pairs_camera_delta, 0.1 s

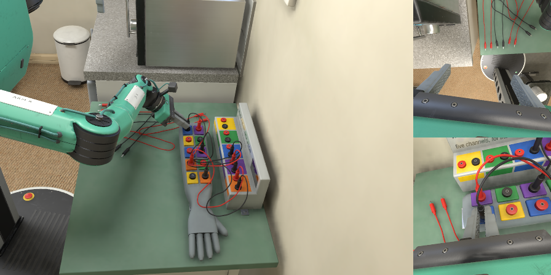R -73 -48 1298, 68 49 55, 11 67 -73, 10. L -318 -436 1212, -10 74 67, -12 66 -74, 110. Camera 931, 10 -74 -67

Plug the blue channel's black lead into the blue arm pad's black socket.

R: position x=-1 y=-1 z=-1 grip=+15 | L: position x=+0 y=+0 z=+0
